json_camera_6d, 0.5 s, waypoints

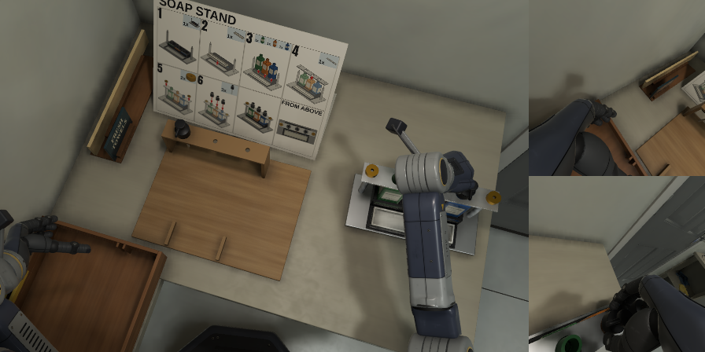R 343 9 975, 1 35 94, 89 -42 15, 31, tips 13 23 124, 23 69 126, 7 68 125, -10 42 56, -22 42 51. L -367 110 897, 60 -2 80, 75 36 -56, 96, tips 15 12 123, 21 -106 124, 4 -106 125, -13 -107 122, -28 -104 102. Base. Camera 1072, -1 -35 -94
{"right": {"position": [0.343, 0.009, 0.975], "rotation": [-0.449, -0.835, 0.318, 0.894, -0.422, 0.153], "gripper": 0.031, "thumb": [0.013, 0.023, 0.124], "index": [0.023, 0.069, 0.126], "middle": [0.007, 0.068, 0.125], "ring": [-0.010, 0.042, 0.056], "little": [-0.022, 0.042, 0.051]}, "left": {"position": [-0.367, 0.110, 0.897], "rotation": [0.277, -0.933, -0.228, 0.749, 0.358, -0.558], "gripper": 0.096, "thumb": [0.015, 0.012, 0.123], "index": [0.021, -0.106, 0.124], "middle": [0.004, -0.106, 0.125], "ring": [-0.013, -0.107, 0.122], "little": [-0.028, -0.104, 0.102]}, "base": [0.000, 0.000, 0.000]}

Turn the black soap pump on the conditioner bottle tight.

{"right": {"position": [0.342, 0.010, 0.974], "rotation": [-0.998, -0.056, 0.033, 0.064, -0.932, 0.358], "gripper": 0.036, "thumb": [0.013, 0.021, 0.124], "index": [0.023, 0.072, 0.126], "middle": [0.006, 0.071, 0.125], "ring": [-0.010, 0.041, 0.060], "little": [-0.022, 0.039, 0.056]}, "left": {"position": [-0.367, 0.110, 0.896], "rotation": [0.277, -0.933, -0.228, 0.749, 0.358, -0.558], "gripper": 0.096, "thumb": [0.015, 0.012, 0.123], "index": [0.021, -0.106, 0.124], "middle": [0.004, -0.106, 0.125], "ring": [-0.013, -0.107, 0.122], "little": [-0.028, -0.104, 0.102]}, "base": [0.000, 0.000, 0.000]}
